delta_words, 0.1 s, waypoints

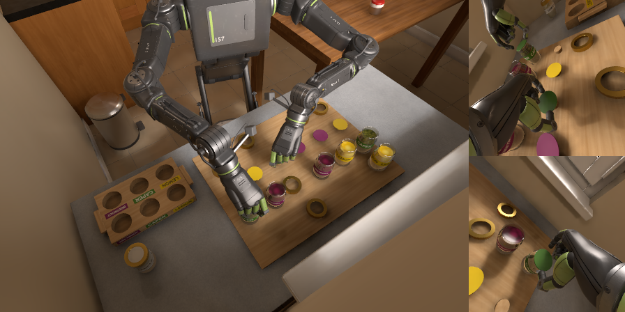R 13 698 307, 1 100 0, 66 -1 -75, 38, tips 15 11 113, 15 83 114, 6 44 74, -10 40 66, -22 39 59. L 117 764 498, 0 100 -1, 47 1 88, 28, tips 17 -18 107, 16 -78 108, 6 -44 66, -10 -41 59, -21 -41 53. Base. Camera 1650, -3 83 55, 100 4 0

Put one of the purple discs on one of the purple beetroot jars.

R right 13 up 26 away 19 tipaway 0 open 1t500500500i500500500m500500500l500500500 L right 19 up 43 away 4 tipaway 0 close 15t500497499i500504499m500500500r501501501l501500500 B500500500
